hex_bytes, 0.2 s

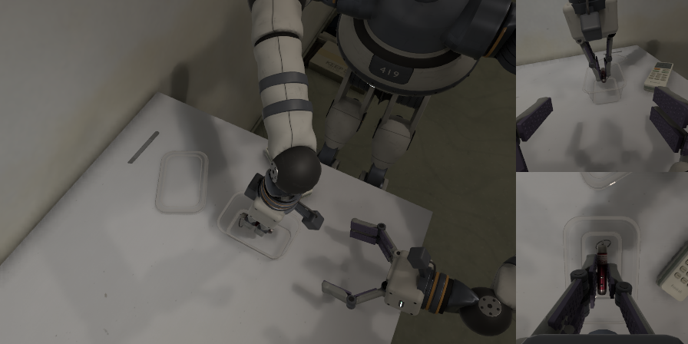R 17 683 315, -20 97 11, 48 0 87, 13. L 153 654 238, -86 24 46, 50 15 85, 120. Camera 743, 2 85 53, 100 -2 0

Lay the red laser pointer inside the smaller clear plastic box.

76780488C800800800FFF800800800800800800000
